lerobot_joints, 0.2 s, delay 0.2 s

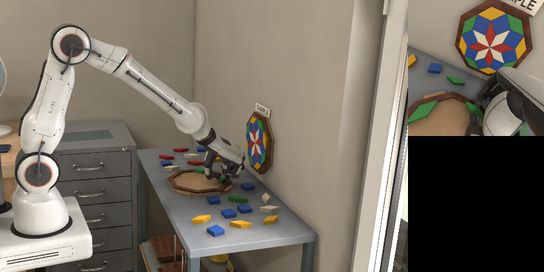R joints 4 11 118 27 17 -22, 658 29 21, 5 23 -97, 99 -16 1, 9, tips 24 44 155, 26 84 157, 9 64 88, -15 60 80, -31 59 72. Torso joints 413. Base. Camera -21 -1311 618, 39 87 -28, 92 -40 3
{"j1.pos": 3.8, "j2.pos": 10.8, "j3.pos": 117.6, "j4.pos": 26.7, "j5.pos": 16.7, "j6.pos": -21.5, "grip.pos": 6, "thumb_x.pos": 24.4, "thumb_y.pos": 43.8, "thumb_z.pos": 154.6, "index_x.pos": 25.5, "index_y.pos": 83.7, "index_z.pos": 156.9, "middle_x.pos": 9.3, "middle_y.pos": 64.0, "middle_z.pos": 88.5, "ring_x.pos": -14.6, "ring_y.pos": 60.3, "ring_z.pos": 79.6, "little_x.pos": -31.2, "little_y.pos": 59.2, "little_z.pos": 72.5, "t1.pos": 412.9, "forward.pos": 0.0, "left.pos": 0.0, "turn_left.pos": 0.0}

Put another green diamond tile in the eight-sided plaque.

{"j1.pos": 3.7, "j2.pos": 11.7, "j3.pos": 117.1, "j4.pos": 27.6, "j5.pos": 16.2, "j6.pos": -22.3, "grip.pos": 6, "thumb_x.pos": 24.4, "thumb_y.pos": 43.8, "thumb_z.pos": 154.6, "index_x.pos": 25.6, "index_y.pos": 83.7, "index_z.pos": 156.9, "middle_x.pos": 9.3, "middle_y.pos": 64.1, "middle_z.pos": 88.5, "ring_x.pos": -14.9, "ring_y.pos": 60.4, "ring_z.pos": 79.7, "little_x.pos": -30.5, "little_y.pos": 59.0, "little_z.pos": 73.2, "t1.pos": 413.0, "forward.pos": 0.0, "left.pos": -0.1, "turn_left.pos": 0.0}
